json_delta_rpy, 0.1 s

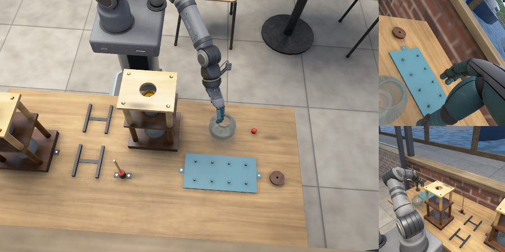R 459 437 230, 0 -1 -100, 94 33 0, 73, tips 13 -4 104, 18 82 105, 3 82 105. Base. Camera 1016 344 1206, -45 0 -90, -6 100 3

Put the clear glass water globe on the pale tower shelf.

{"arm": {"position": {"x": -2.5, "y": 8.3, "z": -13.6}, "rotation": {"roll": 0.1, "pitch": 0.1, "yaw": 1.9}}}
